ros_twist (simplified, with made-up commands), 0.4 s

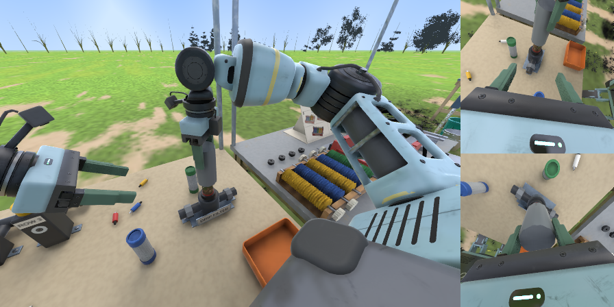R 500 -220 216, 2 0 -100, 58 -81 1, 57. L 508 -35 232, -4 -79 -62, -100 5 0, 80. Base. Camera 200 -57 455, 64 -53 -56, -64 -77 0

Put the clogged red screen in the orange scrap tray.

right_twist: {linear: {x: -0.012, y: -0.029, z: 0.172}, angular: {x: 0.00, y: 0.00, z: -0.06}}
right_gripper: {position: 0.048}
left_twist: {linear: {x: -0.002, y: -0.086, z: -0.020}, angular: {x: 0.00, y: 0.00, z: 0.00}}
left_gripper: {position: 0.080}
cmd_vel: {linear: {x: 0.000, y: 0.000}, angular: {z: 0.000}}
